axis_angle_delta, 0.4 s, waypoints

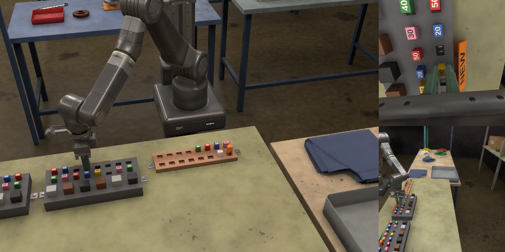R 415 -433 57, -1 1 -100, -100 1 1, 12. Base. Camera 1478 -339 971, -78 18 -60, 23 97 0

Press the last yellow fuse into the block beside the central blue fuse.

position: 0.0 0.0 -0.2; rotation: 1.00 0.06 -0.02 0.6; gripper: 2.7
base: 0.0 0.0 0.0
